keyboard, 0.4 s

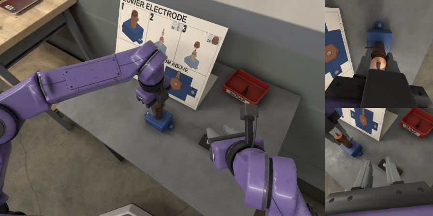R 111 454 191, -11 72 69, 99 0 16, 31. L -55 533 324, 0 100 0, -69 0 -72, 34. Base. Camera 636, -6 86 51, 100 7 0

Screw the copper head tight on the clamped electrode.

L> a1 e46 x34
